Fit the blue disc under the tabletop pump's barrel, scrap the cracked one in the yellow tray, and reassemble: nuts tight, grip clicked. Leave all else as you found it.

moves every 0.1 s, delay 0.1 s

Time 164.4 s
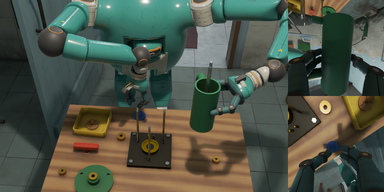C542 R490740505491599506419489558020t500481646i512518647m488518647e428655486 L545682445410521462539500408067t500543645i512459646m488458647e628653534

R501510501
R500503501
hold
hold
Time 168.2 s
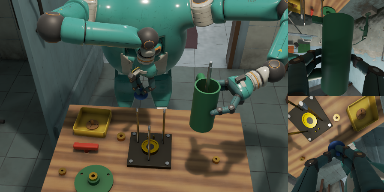C542 R495715496492599506419490557000t500492645i512507647m488504646e427643489 L545682445410521462539500408067t500543645i512460646m488458647e628654534

R508463463
R510473455
R512487449
R512498448
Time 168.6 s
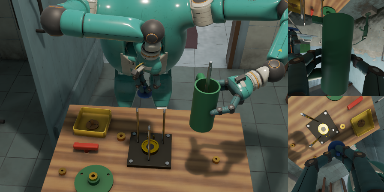C542 R499698477492599506419490557000t500492645i512507647m488504646e431638491 L545682445410521462539500408067t500543645i512460646m488458647e628653533

R509518458
R506537471
R503550486
R500555496e501524493
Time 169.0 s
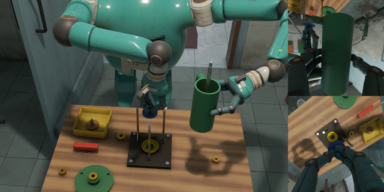C542 R503708461491599506419489557000t500492645i512507647m488504646e439645487 L545682445410521462539500408067t500543645i512459646m488458647e628653533

R499557500
R500555501
R500549501
R500541501
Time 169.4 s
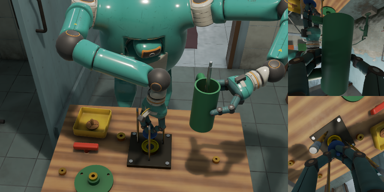C542 R503732461491599506419489557000t500492645i512507647m488504646e440657484 L545682445410521462539500408067t500543645i512459646m488458647e628654534

R499530501
R500521501
R500510500
R500503500
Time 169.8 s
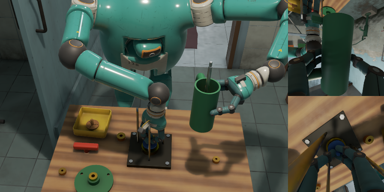C542 R503744461491599506419489557000t500492645i512507647m488504646e441665483 L545682445410521462539500408067t500543645i512459646m488458647e628654534

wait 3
R500501501
R500503501
R500506501
R500507501
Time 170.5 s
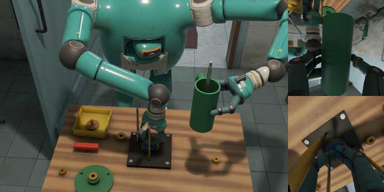C542 R503745461491599506419490557000t500492645i512507647m488504646e441666483 L545682445410521462539500408067t500543645i512459646m488458647e628654534

R500505501
hold
hold
hold
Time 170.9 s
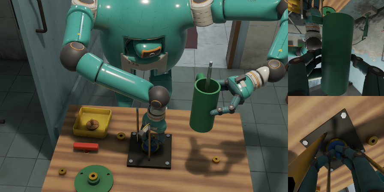C542 R503747461491599506419490557000t500492645i512506647m488505647e442667483 L545682445410521462539500408067t500543645i512459646m488458647e628654534

R500500500
hold
R500500502
R499500502
R498500501
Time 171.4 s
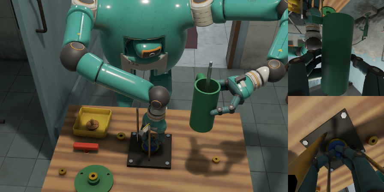C542 R503747461491599506419490557000t500492645i512506647m488505647e442667483 L545682445410521462539500408067t500543645i512459646m488458647e628654534

hold
R499499500
R499500499
R500500499
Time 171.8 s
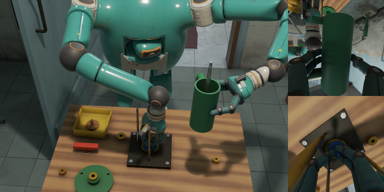C542 R503747461491599506419490557000t500492645i512506647m488504647e441667483 L545682445410521462539500408067t500543645i512459646m488458647e628654534

hold
R500499501m500497499
Rt500504499i500497499m500498499
hold
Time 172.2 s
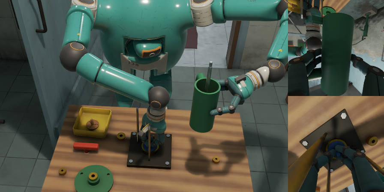C542 R503747461491599506419490557000t500492645i512506647m488504647e442667483 L545682445410521462539500408067t500543645i512459646m488458647e628654534

hold
Rt500498500i500499500m500502500
R500500501
hold
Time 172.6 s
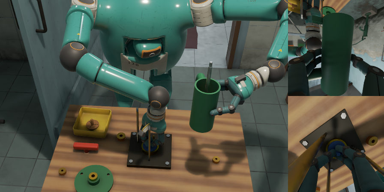C542 R503747461491599506419490557000t500492646i512507647m488505647e442667483 L545682445410521462539500408067t500543645i512459646m488458647e628654534

Rt500498500i500499500m500502500
hold
Rt500498500
Rt500498500m500502500
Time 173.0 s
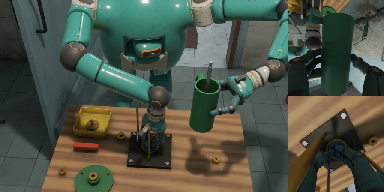C542 R503747461491599506419490557000t500490646i512507647m488506646e442667483 L545682445410521462539500408067t500543645i512460646m488458647e628654534

hold
hold
hold
Rt500498500m500502500
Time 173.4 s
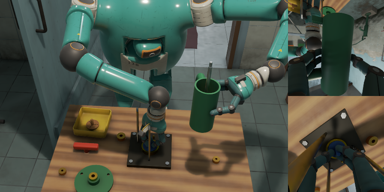C542 R503747461491599506419490557002t500487646i512507648m488507646e442667483 L545682445410521462539500408067t500543645i512459646m488458647e628654534

hold
hold
Rt500498500m500502500
hold
Rt500498500
Rm500502500
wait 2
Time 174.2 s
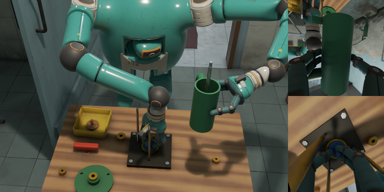C542 R503747461491599506419490557007t500483646i512507648m488508645e442667483 L545682445410521462539500408067t500543645i512459646m488458647e628654534

Rt500498500m500502500
hold
Rt500498499m500502500
Rt500498499
Rt500498500m500502500
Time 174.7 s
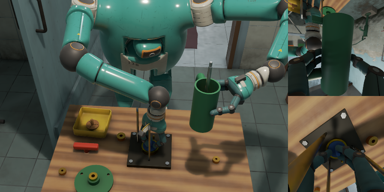C542 R503747461491599506419490557010t500481645i512506647m488510645e442667483 L545682445410521462539500408067t500543645i512459646m488458647e628654534

Rt500497500m500502500
Rt500496500m500502500
Rm500503500
hold
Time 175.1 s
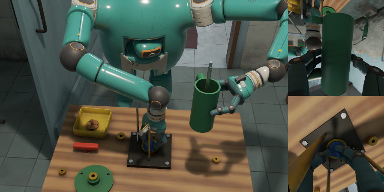C542 R503747461491599506419490557014t500478645i512506647m488512645e442667483 L545682445410521462539500408067t500543645i512459646m488458647e628654534

hold
Rt500496500m500504501
Rm500504501
Rt500500501i500503500
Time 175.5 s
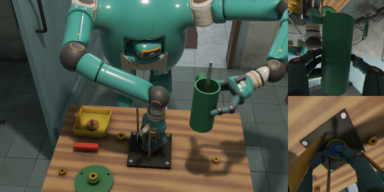C542 R503747461491599506419490557019t500475645i512506647m488516645e442667483 L545682445410521462539500408067t500543645i512459646m488458647e628654534

R500496501t500504500i500515499m500505501
R500492501m500504501
R500488501
R499488501
